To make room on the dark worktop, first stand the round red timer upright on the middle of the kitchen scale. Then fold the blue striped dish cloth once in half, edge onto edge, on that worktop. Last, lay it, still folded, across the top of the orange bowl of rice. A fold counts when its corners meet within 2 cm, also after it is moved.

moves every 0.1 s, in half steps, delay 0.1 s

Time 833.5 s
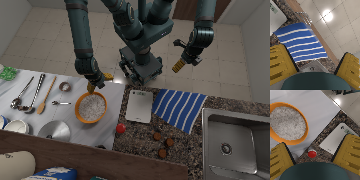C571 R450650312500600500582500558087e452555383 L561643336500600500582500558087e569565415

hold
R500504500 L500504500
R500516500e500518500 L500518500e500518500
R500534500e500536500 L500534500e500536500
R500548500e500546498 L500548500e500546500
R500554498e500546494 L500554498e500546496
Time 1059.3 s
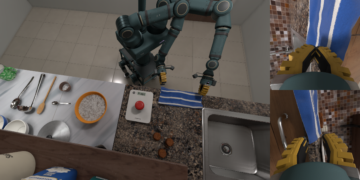C571 R546708338507509401501400491033e568638434 L608700312473548416514588546000e631640429

L500500500
Le504512504
hold
hold
L500502496e502512498
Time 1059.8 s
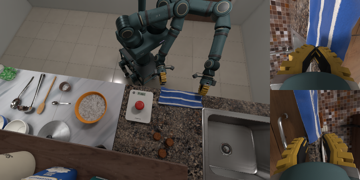C571 R546708338507509401501400491033e568638434 L608700312473548416514588546000e632642430

L495508482506500498500e491506481
L492516474512500495500e482500467
L493520480e484500473
L497520490e493508486
Le498506494
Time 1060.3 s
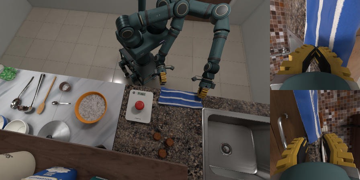C571 R546708338507509401501400491033e568638434 L607704308474553419516585550000e630644425

hold
L500504494
L499504488
L499504484
L497504486
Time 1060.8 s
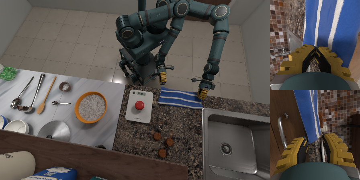C571 R546708338507509401501400491033e568638434 L607704306474553419516585550000e629645423

hold
L500500498
L500488504
L503478512494500502500
L508480531484500505500
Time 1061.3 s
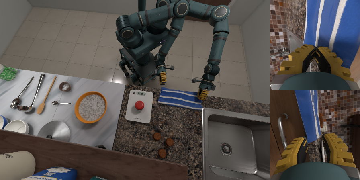C571 R546708338507509401501400491033e568638434 L606702306474553419516585550000e629644423

L515492547476500508500
L518498555471500510500
L516502555469500510510
L514506553469500510507
L511512545469502510516
